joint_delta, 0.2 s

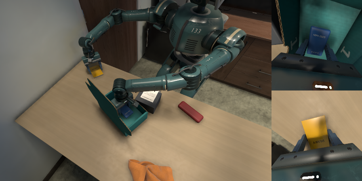R joints 82 51 -88 69 -85 80 -61, 554 -347 17, 2 16 -99, 98 -20 -1, 71. L joints 91 2 -105 45 -78 80 135, 590 31 26, -1 0 -100, 100 4 -1, 55. Torso joints 308. Base. Camera 780 377 734, -37 -46 -81, -77 64 -1

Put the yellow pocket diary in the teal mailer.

R499500500500500499500488 L490497497494496491498515 B500500500
